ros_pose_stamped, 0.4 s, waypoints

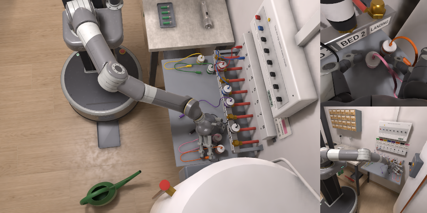R 656 627 36, 48 60 -64, 79 -61 3, 53, tips 0 -39 162, 30 125 157, 0 37 163, -30 124 157. Base. Camera 955 191 1597, -30 9 -95, 11 99 6
pose: {position: {x: 0.6557, y: 0.6274, z: 0.0355}, orientation: {x: -0.810, y: -0.407, z: -0.384, w: 0.175}}
gripper: {position: 0.0529}
thumb: {thumb_x: 0.0000, thumb_y: -0.0388, thumb_z: 0.1616}
index: {index_x: 0.0303, index_y: 0.1248, index_z: 0.1568}
middle: {middle_x: 0.0000, middle_y: 0.0374, middle_z: 0.1635}
ring: {ring_x: -0.0303, ring_y: 0.1243, ring_z: 0.1573}
base: {forward: 0.0000, left: 0.0000, turn_left: 0.000}

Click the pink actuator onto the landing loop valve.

pose: {position: {x: 0.6553, y: 0.6272, z: 0.0349}, orientation: {x: -0.810, y: -0.407, z: -0.385, w: 0.175}}
gripper: {position: 0.0474}
thumb: {thumb_x: 0.0000, thumb_y: -0.0358, thumb_z: 0.1586}
index: {index_x: 0.0303, index_y: 0.1248, index_z: 0.1569}
middle: {middle_x: 0.0000, middle_y: 0.0324, middle_z: 0.1605}
